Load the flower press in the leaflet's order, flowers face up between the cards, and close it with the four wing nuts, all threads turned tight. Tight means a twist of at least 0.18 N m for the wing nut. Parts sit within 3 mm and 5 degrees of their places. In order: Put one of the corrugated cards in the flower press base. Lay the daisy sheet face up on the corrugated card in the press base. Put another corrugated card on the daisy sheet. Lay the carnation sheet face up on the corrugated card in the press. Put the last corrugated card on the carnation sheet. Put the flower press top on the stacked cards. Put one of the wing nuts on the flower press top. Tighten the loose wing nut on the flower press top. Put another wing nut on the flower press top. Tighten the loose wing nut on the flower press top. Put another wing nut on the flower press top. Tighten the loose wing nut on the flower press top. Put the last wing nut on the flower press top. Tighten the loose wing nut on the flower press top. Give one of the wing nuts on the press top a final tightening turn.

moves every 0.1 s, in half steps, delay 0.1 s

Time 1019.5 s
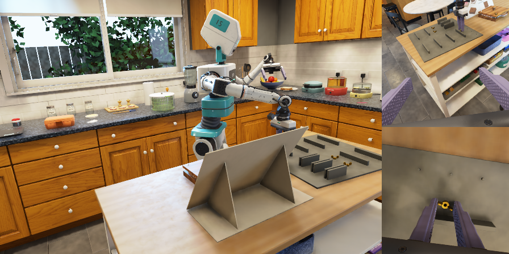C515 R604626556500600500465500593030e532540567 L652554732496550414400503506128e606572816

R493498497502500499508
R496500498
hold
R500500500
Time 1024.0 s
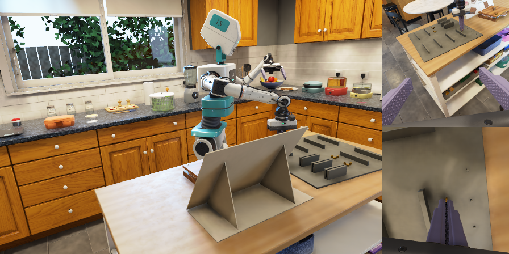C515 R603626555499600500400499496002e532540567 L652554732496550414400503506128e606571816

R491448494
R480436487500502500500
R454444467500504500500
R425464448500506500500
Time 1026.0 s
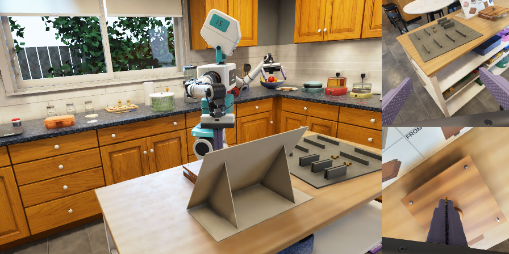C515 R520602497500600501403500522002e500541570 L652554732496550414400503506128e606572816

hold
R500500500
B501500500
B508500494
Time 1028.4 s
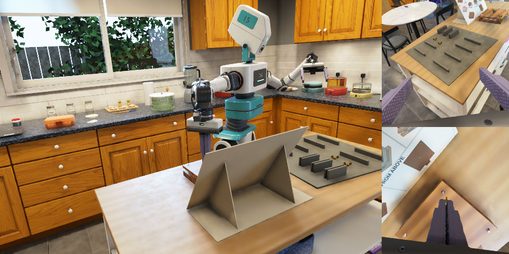C515 R507603484500600500412500547002e509540559 L697554675474550418405503532128e675571769

R503536489500490500500
R504544488500490500500
R502540492
R500528496500498500500
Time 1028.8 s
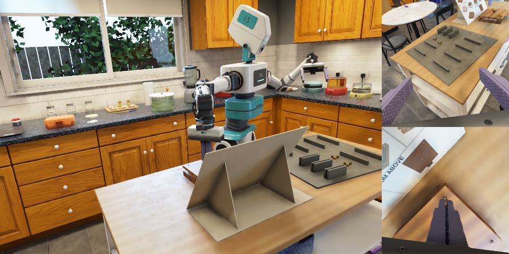C515 R508610482500600500409500542002e512541557 L697554675474550418405503532128e675571769

R499518498
R500512500
R500508500
R500504500500508500500
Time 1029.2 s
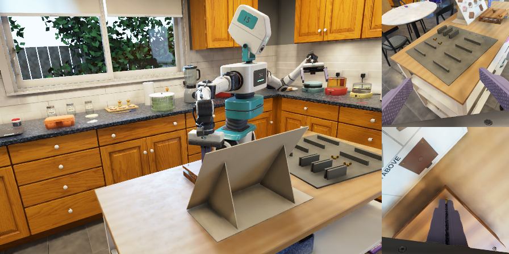C515 R508614482500600500409500541002e514542556 L697554675474550418405503532128e675571769

R500502500500548500500
R502502499500594500500
R502502499500614500500
R502502499500616500500
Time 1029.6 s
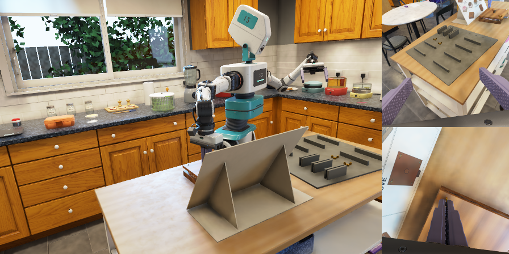C515 R508614482500600500438500579002e514542556 L697554676474550418405503532128e675571769

R502502499500616500500
R502502499500616500500
R502502499500616500500
R502502499500618500500
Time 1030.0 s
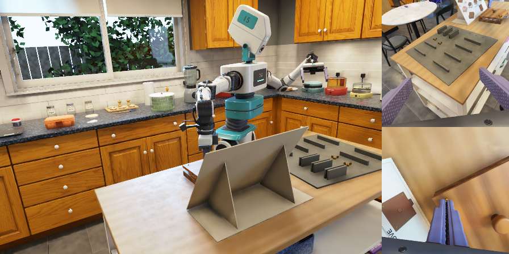C515 R508614482500600500522500598002e514543556 L697554676474550418405503532128e675571769

R502502499500618500500
R502502499500616500500
R502500499500616500500
R502500499499616498500
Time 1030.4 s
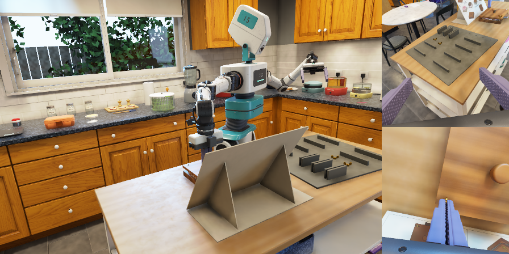C515 R507614482500600500594500534002e514543556 L697554675474550418405503532128e675571769

R500500500499618498500
R500500500499618498500
R500500500500616500500e500492500 Le500502500
R500500500500616500500
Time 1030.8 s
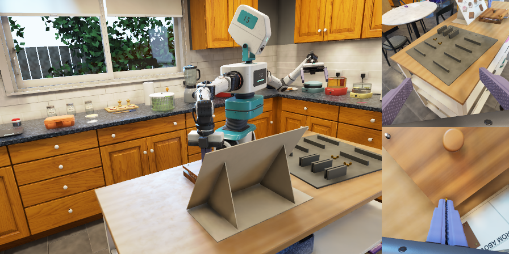C515 R507615482500600500591500459002e513543557 L697554675474550418405503532128e675571769

R502500499500622500500
R500500500500620500500
R500500500499618498500
R500500500499616498500
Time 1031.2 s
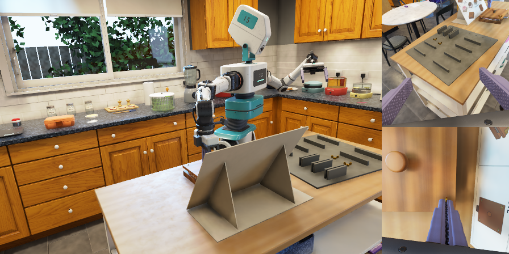C515 R507615482500600500525500403002e514542556 L697554675474550418405503532128e675572769

R500500500500616500500
R500500500500616500500
R500500500500616500500
R500500500500610500500
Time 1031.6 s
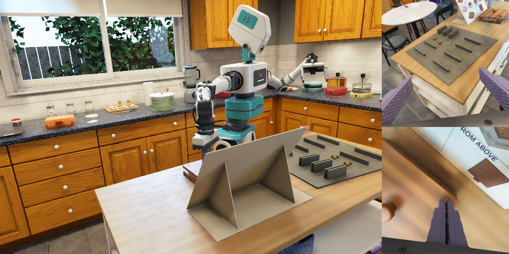C515 R507615482500600500432500426002e514543556 L697554675474550418405503532128e675572769

R500500500500568500500
R500500500500524500500
hold
hold
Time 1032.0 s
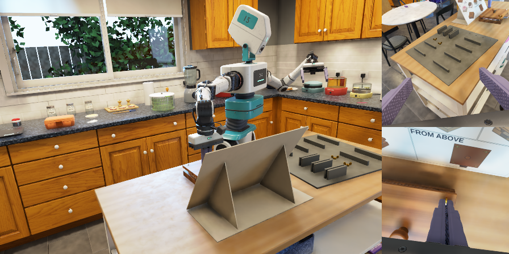C515 R507615482500600500413500451002e514543556 L697554675474550418405503532128e675572769

hold
hold
R500500500500500500538
hold
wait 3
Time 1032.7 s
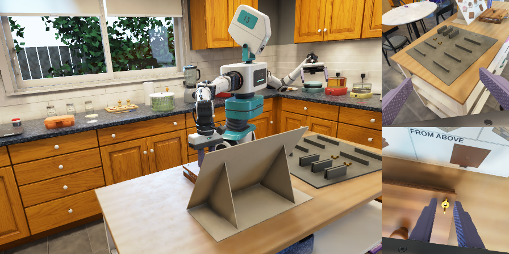C515 R507615482500600500413500451040e514543556 L697554675474550418405503532128e675572769

hold
R500500500500474500500
R502500499500426500500
R500500500500394500500
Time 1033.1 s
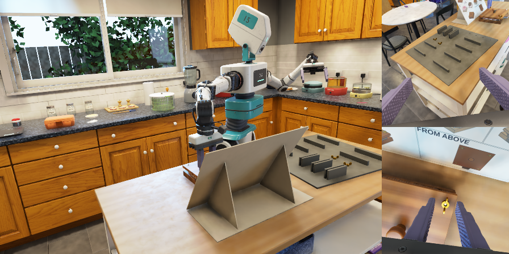C515 R508615482500600500429500430040e514543556 L697554675474550418405503532128e675572769

R500500500500384500500
R500500500500384500500
R500500500500384500500
R500500500500382500500
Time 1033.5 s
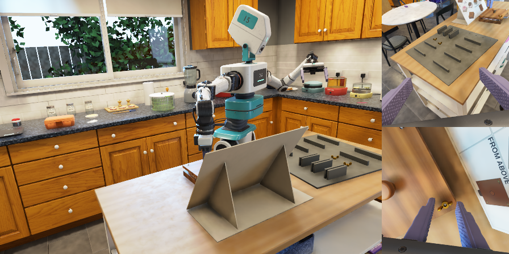C515 R508615482500600500509500400040e514543556 L697554675474550418405503532128e675572769

R500500500500382500500
R500500500500384500500
R500500500500384500500
R500500500500384500500
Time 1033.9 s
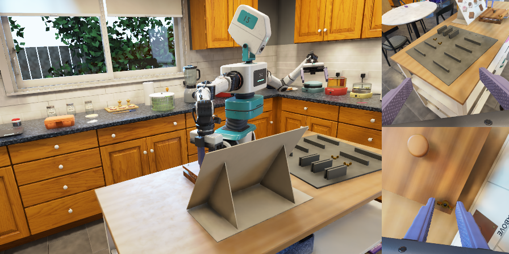C515 R508615482500600500583500444040e514543557 L697554675474550418405503532128e675572769

R500500500500384500500
R500500500500382500500
R500500500500382500500
R500500500500384500500
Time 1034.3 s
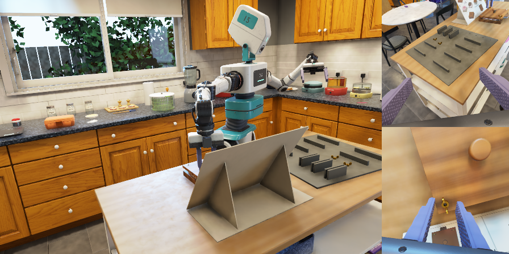C515 R508614482501600500598499519040e514543556 L697554675474550418405503532128e675572769

R500500500498384501500
R500498500498384501500
R498498501501384502500e503494498
R500500500500382500500
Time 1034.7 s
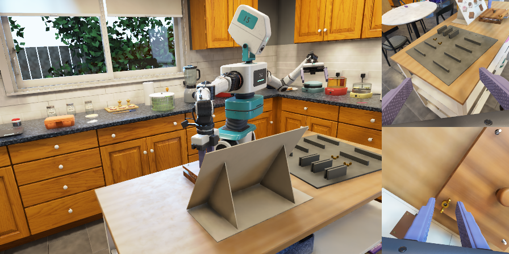C515 R507614482500600500537500593040e514543556 L697554675474550418405503532128e675571769

R502502499500382500500
R500500500500384500500
R500498500500384500500
R499500498500384500500
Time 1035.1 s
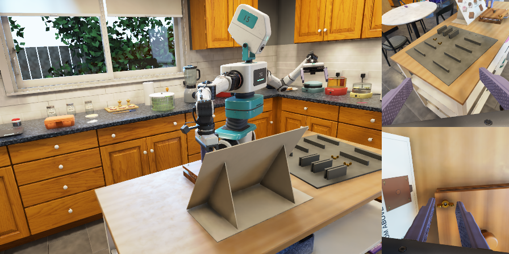C515 R508614482500600500451500587040e514543556 L697554675474550418405503532128e675571769

R499500498500384500500
R500500500500410500460
R498500501500456500500
hold
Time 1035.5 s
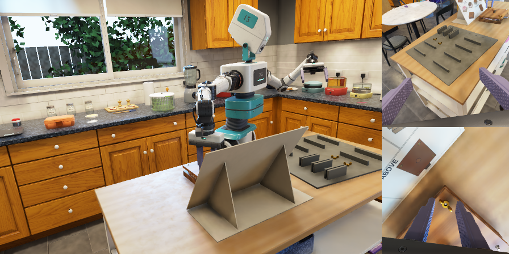C515 R508614482500600501410499543040e515543556 L697554675474550418405503532128e675571769

hold
hold
hold
hold
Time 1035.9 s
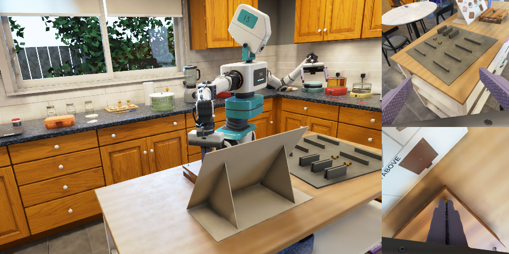C515 R508614482500600500409500541002e515543556 L697554675474550418405503532128e675571769

hold
R500500500500526500500
R500500500500574500500
R500500500500606500500
R500500500500614500500
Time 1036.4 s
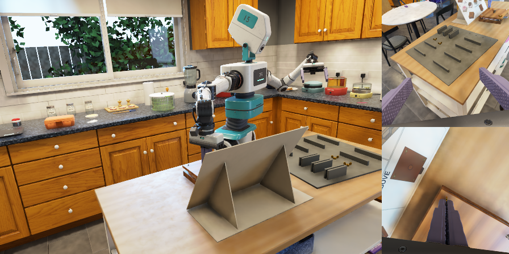C515 R508614482500600500430500571002e514543556 L697554675474550418405503532128e675571769

R500500500500616500500
R500502500500618500500
R498502501500618500500
R498502501500616500500
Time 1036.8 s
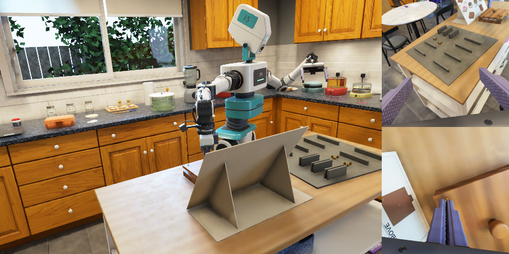C515 R508614481500600500522500598002e514543556 L697554675474550418405503532128e675571769

R499502503502616499500
R499502503502618499500e503494498 Le501500502
R499502503502618499500
R499502503502624499500
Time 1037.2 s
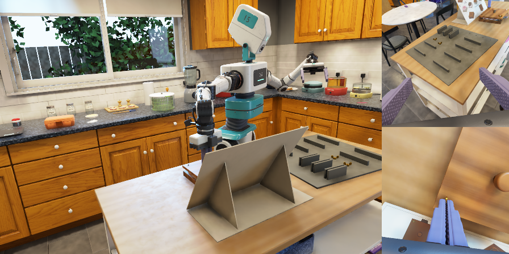C515 R508614481500600500589500546002e514543556 L697554675474550418405503532128e675571769

R499502503500620500500
R501502502500618500500
R502502503502618499500
R502502503502616499500
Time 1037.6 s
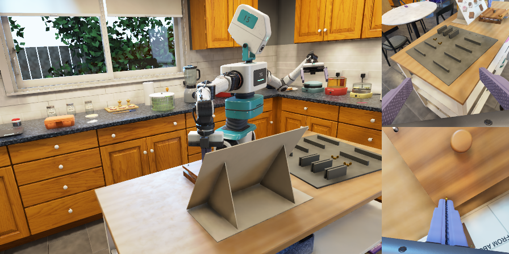C515 R507614481500600499595500468002e514543556 L697554675474550418405503532128e675571769

R502502503500616500500
R502502503500618500500
R502502503501618497500
R501502502501616497500
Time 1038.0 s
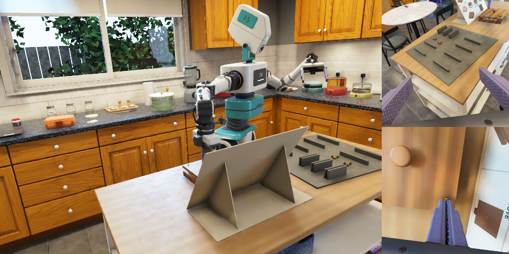C515 R507614481500600499524499403002e513543557 L697554675474550418405503532128e675571769

R503502501502616499500
R503502501500616500500
R503502501499616498500
R503502501499616498500
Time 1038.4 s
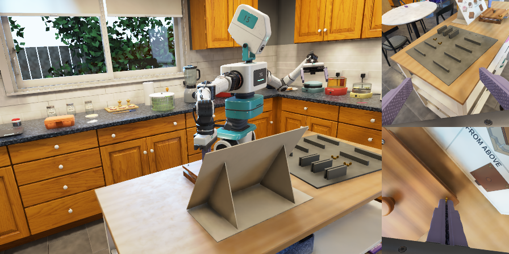C515 R507614482499600500440499420002e514543557 L697554675474550418405503532128e675571769

R503502501500590500500
R503502501500544500500
hold
hold
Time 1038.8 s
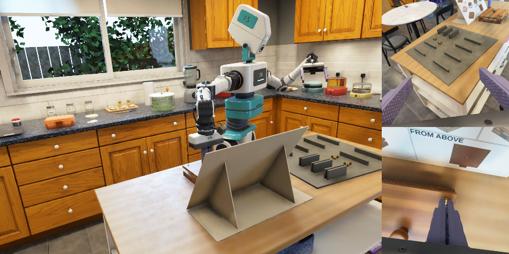C515 R507614482499600500413499451002e514543557 L697554675474550418405503532128e675571769

R502502499499498498538
hold
hold
hold
R500500500500500500500
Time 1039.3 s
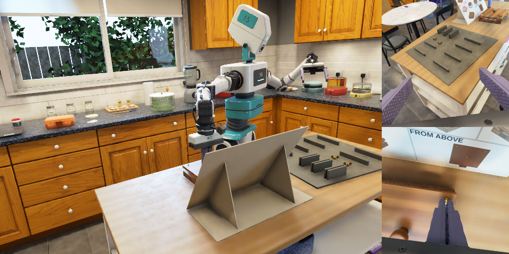C515 R508615482500600500413499451021e513543557 L697554675474550418405503532128e675571769

hold
R502500499500492500500
R502500499500450500500
R500500500500406500500
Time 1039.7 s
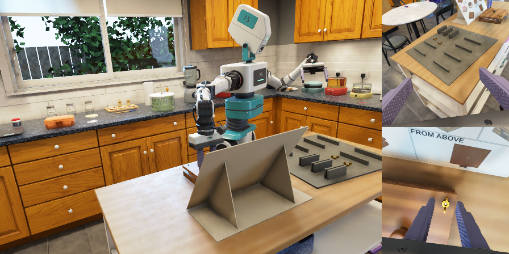C515 R507615482499600500414499449040e513543557 L697554675474550418405503532128e675571769

R498500501500386500500
R500500500500384500500
R500500500500384500500
R500500500500382500500
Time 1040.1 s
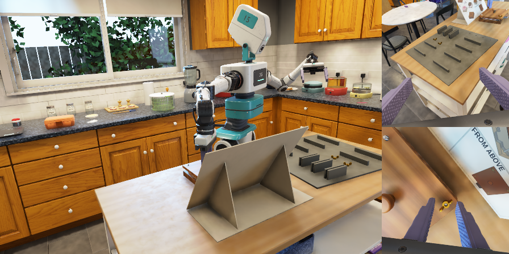C515 R508615482500600499476499403040e513543557 L697554675474550418405503532128e675571769

R500500500500382500500
R500500500501384502500
R500500500501384502500
R500500500500384500500
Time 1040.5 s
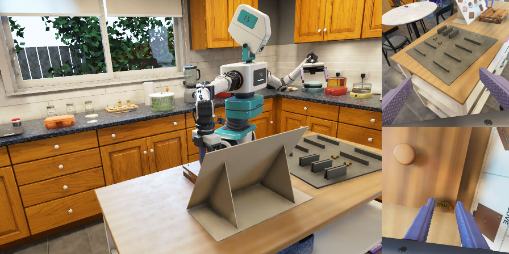C515 R508615482500600499569500427040e513544557 L697554675474550418405503532128e675571769

R500502500500384500500
R500500500500382500500
R500500500500382500500
R500500500501384502500
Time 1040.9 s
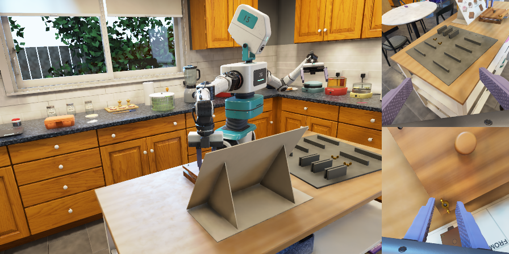C515 R508615482501600499600499508040e513544557 L697554675474550418405503532128e675571769

R500500500501384502500
R500500500500384500500
R500500500500384500500
R500500500500382500500
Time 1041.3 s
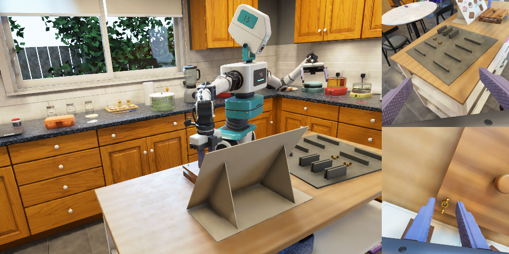C515 R508615482500600500557499582040e514544556 L697554675474550418405503532128e675571769

R500500500500382500500
R500500500500384500500e496494500
R500500500498384501500
R499500498500384500500
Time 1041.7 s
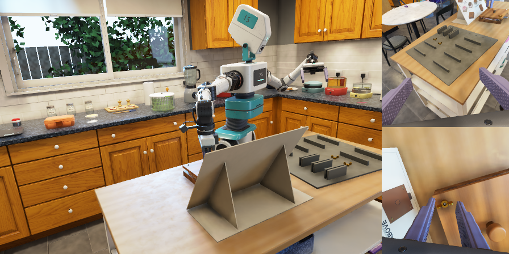C515 R508615482500600501482499598040e514544556 L697554675474550418405503532128e675571769

R499500498500384500500
R502500499500390500460
R498500501500432500500
R498500501500476500500
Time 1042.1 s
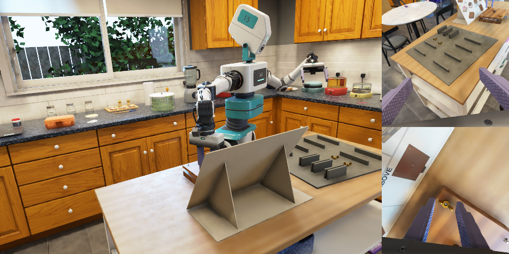C515 R508615482500600500411500545040e514544556 L697554675474550418405503532128e675571769

hold
hold
hold
hold
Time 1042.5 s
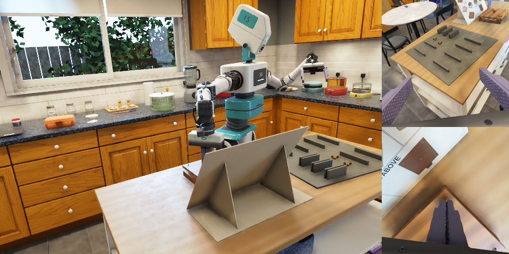C515 R508615482500600500409500541002e514544556 L697554675474550418405503532128e675571769

hold
R500500500500508500500
R500500500500550500500
R500500500500594500500
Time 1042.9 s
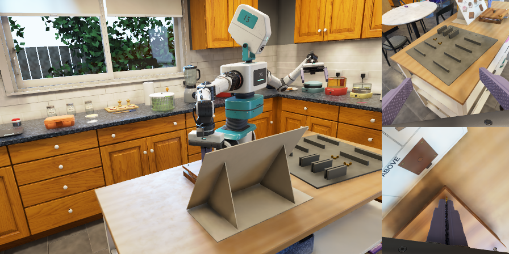C515 R508615482500600500410500543002e514544556 L697554675474550418405503532128e675571769

R500500500500614500500
R500502500500616500500
R500502500500616500500
R500502500500616500500
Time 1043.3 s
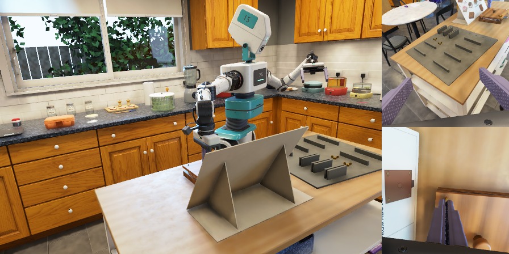C515 R508615481500600500467500594002e514544556 L697554675474550418405503532128e675571769

R499502503500618500500
R499502503500618500500
R499502503502616499500e501496497
R499502503502616499500
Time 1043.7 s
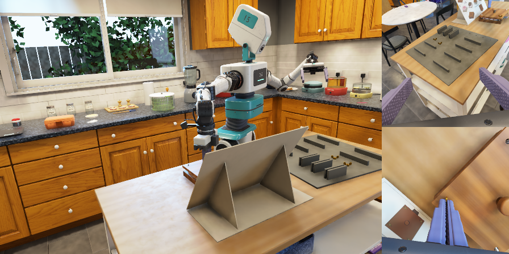C515 R508615481500600499553501585002e514544557 L697554675474550418405503532128e675571769

R501502502502618499500
R499502503502618499500
R499502503499616498500
R502502503500616500500
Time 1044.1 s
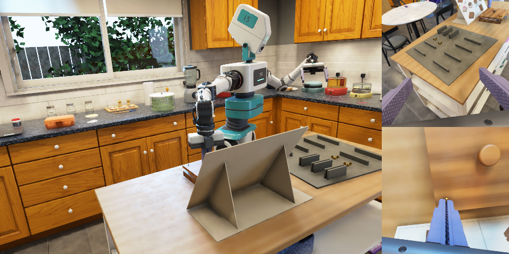C515 R507615481500600500599500512002e515544556 L697554675474550418405503532128e675571769

R502502503502618499500
R502502503502618499500
R502502503502616499500
R502502503502616499500
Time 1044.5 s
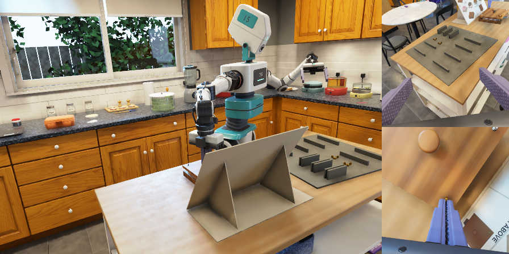C515 R507615481500600499564500423002e514544556 L697554675474550418405503532128e675571769

R504502502499616498500
R503502501499616498500
R503502501502618499500
R503502501502618499500
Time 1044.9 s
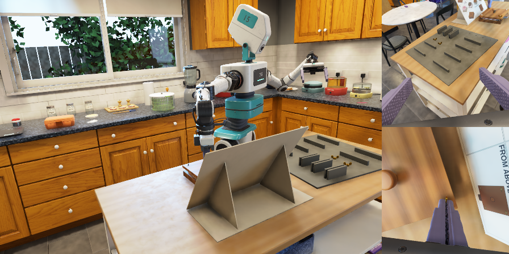C515 R507615481499600499481499402002e514544556 L697554676474550418405503532128e675571769

R503502501499616498500e497492502 Le501500502
R503502501499608498500
R503502501499574498500
hold
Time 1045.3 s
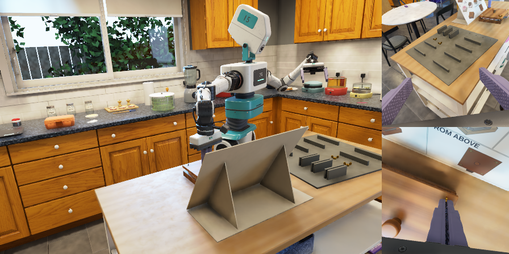C515 R507615482499600500415500447002e514544556 L697554675474550418405503532128e675571769

hold
hold
R502502499500500500538
hold
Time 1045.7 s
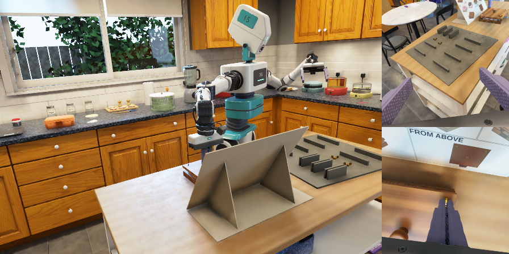C515 R507615482499600500413499451002e514544556 L697554675474550418405503532128e675571769

hold
hold
hold
hold
